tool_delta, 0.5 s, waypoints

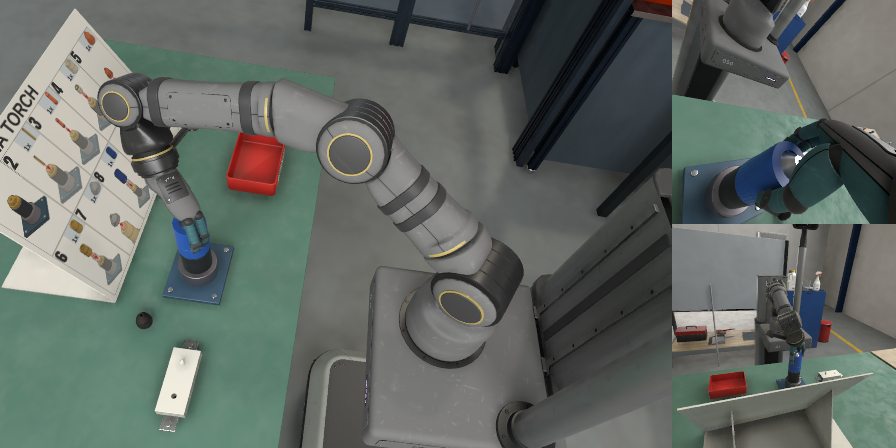R -150 672 430, 0 100 0, 56 0 -83, 45, tips 12 10 104, 19 67 105, 3 67 105. Base. Camera 815, 10 82 56, 99 -12 0

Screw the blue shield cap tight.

R500500500500500652485t503531493i498480496m500487497 B500499500
